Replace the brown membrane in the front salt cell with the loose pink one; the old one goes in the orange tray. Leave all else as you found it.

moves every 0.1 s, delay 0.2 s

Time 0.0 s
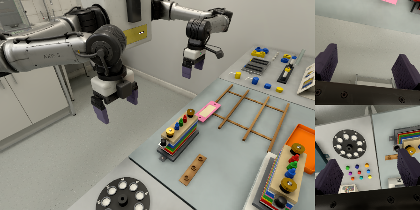C538 R471581346500600500563500578094e391547358 L537595429500600500437500422094e579557499

hold
B504500497
B515500489
B529500478
B543500467
B554501459
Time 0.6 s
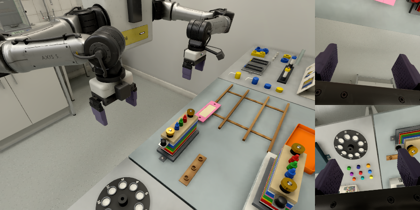C538 R470582342500600500565500576094e391547357 L539596423500600500435500424094e583557491

B560503454
B562505453
B560507455
B553509459
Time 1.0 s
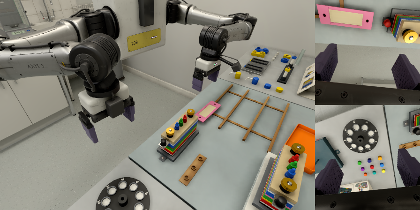C538 R470581327500600500573500568094e392547352 L547595400500600500427500432094e596557468

B542508466
B530506476
B515504488
hold
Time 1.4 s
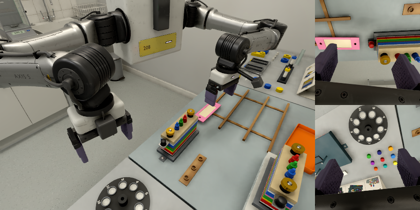C538 R469581314500600500581500559094e395547347 L554595377500600500419500441094e612557434

hold
hold
hold
hold
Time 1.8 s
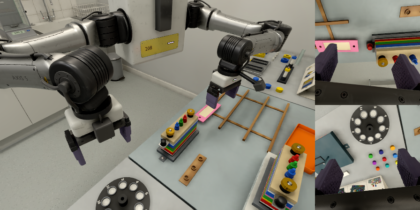C538 R468581314500600500581500559094e395547347 L554596377500600500419500442094e613557433

hold
hold
hold
hold
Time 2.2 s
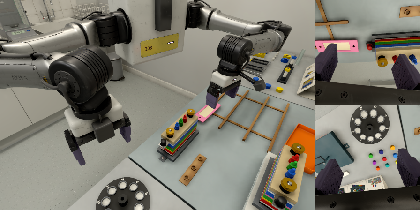C538 R469581314500600500581500559094e395547347 L554595377500600500419500442094e613557433

hold
R504502504500504500491 L506499500500500500496
R509505509500509500483 L513498499500500500492
R516508516500517500500 L522497498
